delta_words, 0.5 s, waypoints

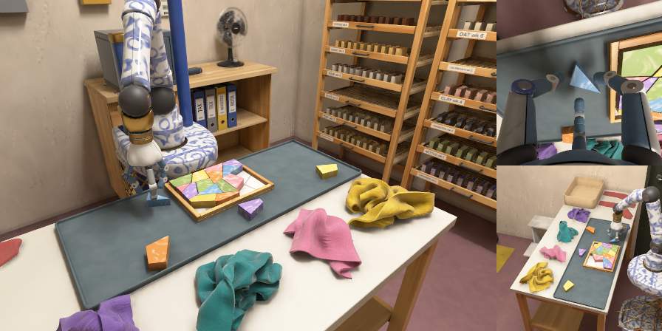R -273 476 742, 0 100 0, 100 0 -7, 50, tips 0 -33 146, 29 16 146, -29 17 146. Base. Camera 531, 0 48 88, 100 1 0

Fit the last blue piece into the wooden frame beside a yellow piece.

R down 21 close 21t500511500i491495500m509494500 B500500500
